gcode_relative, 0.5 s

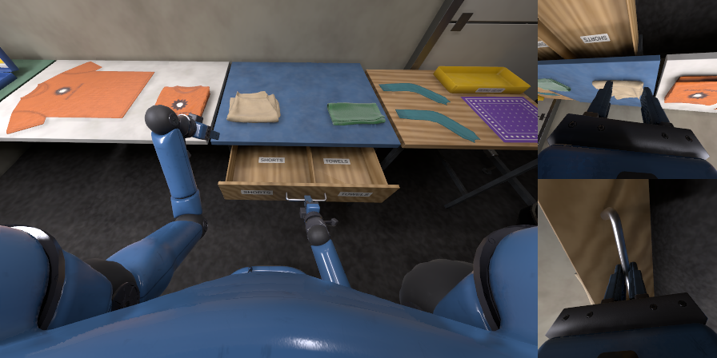R 468 -177 699, 87 -1 -49, -49 1 -87, 12. L 614 226 967, 60 -23 -77, 36 93 0, 50. Base. Head 0 57. Camera 102 0 1448, 54 0 -84, 0 -100 0

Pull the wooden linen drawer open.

T1 G91 G1 X-13.0 Y0.2 Z0.0 A0.0 B0.0 C0.0 S0.2
